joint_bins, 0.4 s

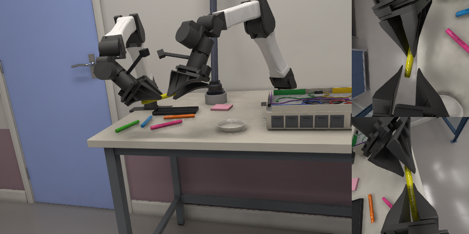R joints 6 28 83 61 45 107, 474 -108 144, 3 71 -70, 99 -11 -7, 14. L joints 36 33 67 50 86 108, 474 -65 146, 38 -35 -86, -85 23 -47, 36. Camera 1396 209 332, -93 -27 -26, -25 96 -10

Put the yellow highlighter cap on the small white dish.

128 128 128 128 128 128 13 128 131 115 139 128 128 13
